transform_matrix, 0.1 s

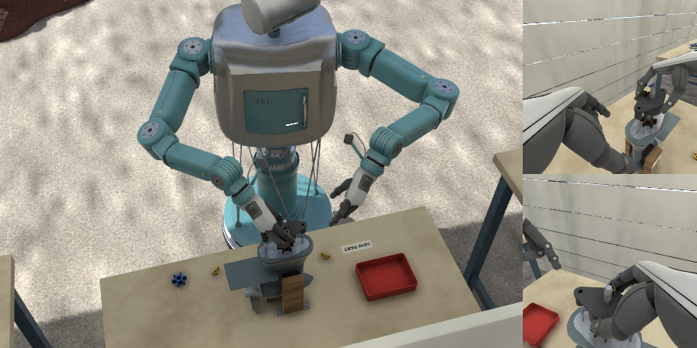R 630 -1 350, -12 56 -82, 98 21 0, 51, tips 16 17 124, 23 83 129, 6 82 126. L 588 132 378, -8 -57 -82, -99 14 0, 53, tips 15 -1 125, 15 -93 126, 6 -44 74. Base. Camera 1617 -44 1711, -66 -1 -75, 3 100 -4
right matrix: -0.172 0.977 -0.124 0.630 0.800 0.212 0.561 -0.001 0.575 -0.002 -0.818 0.350; gripper: 0.051; thumb: 0.016 0.017 0.124; index: 0.023 0.083 0.129; middle: 0.006 0.082 0.126
left matrix: -0.111 -0.991 -0.078 0.588 -0.811 0.136 -0.570 0.132 0.575 0.000 -0.818 0.378; gripper: 0.053; thumb: 0.015 -0.001 0.125; index: 0.015 -0.093 0.126; middle: 0.006 -0.044 0.074
base: 0.000 0.000 0.000

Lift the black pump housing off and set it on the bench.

right matrix: -0.171 0.978 -0.122 0.632 0.800 0.210 0.563 -0.001 0.576 -0.001 -0.818 0.392; gripper: 0.036; thumb: 0.018 0.053 0.113; index: 0.023 0.080 0.128; middle: 0.006 0.058 0.118
left matrix: -0.068 -0.997 -0.048 0.594 -0.815 0.083 -0.573 0.116 0.575 0.000 -0.818 0.369; thumb: 0.015 -0.001 0.124; index: 0.015 -0.092 0.125; middle: 0.007 -0.044 0.075
